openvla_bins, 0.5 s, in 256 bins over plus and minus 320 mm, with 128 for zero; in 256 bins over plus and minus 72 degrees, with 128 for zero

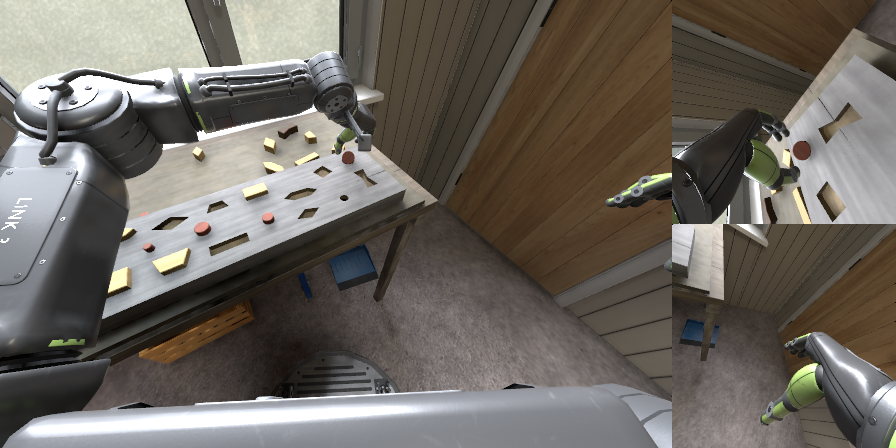R 458 8 331, 0 62 78, 12 -78 62, 96, tips 15 -12 123, 21 106 124, 4 106 125, -13 107 122, -28 104 102. L 35 -198 566, -25 27 93, -83 43 -35, 49, tips 15 -15 124, 24 -79 126, 6 -79 125, -10 -40 66, -21 -39 60. Base. Head -2 51. Camera 425, 0 -63 -78

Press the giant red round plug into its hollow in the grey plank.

128 128 128 128 128 128 255 128 128 128 128 128 128 128 128 128 128 128 128 128 128 128 128 131 127 155 153 173 131 128 128 128 128 128 128 128 128 128 128 128 128 128 128 128 128 128 128 128 128
